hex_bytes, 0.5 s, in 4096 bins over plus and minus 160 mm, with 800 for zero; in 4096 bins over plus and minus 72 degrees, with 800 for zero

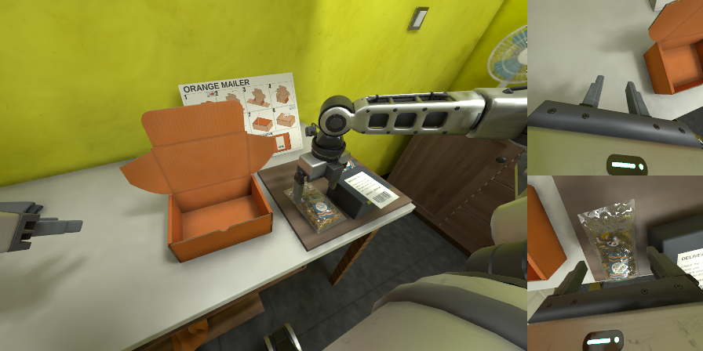R 138 359 336, 0 100 0, 89 0 45, 106. L -364 286 185, 6 81 58, 99 0 -11, 40. Base. Head -26 42. Camera 446, 0 67 74, 100 0 0

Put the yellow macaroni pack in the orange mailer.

7F97FDAAE800800800096800800800800800800A31800800800800800
